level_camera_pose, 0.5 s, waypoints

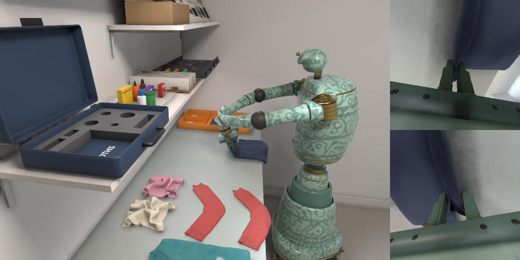R 256 760 1634, 30 94 -12, -93 32 17, 28. L 232 757 1510, 34 94 -1, 92 -34 -18, 9. Base. Camera 1606, 0 38 92, 100 0 0
R564690658530594488407532517028 L558689627534594499592466482009 B500500500

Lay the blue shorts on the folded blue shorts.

R563690659523597490405525518056 L557689628527596501595474481056
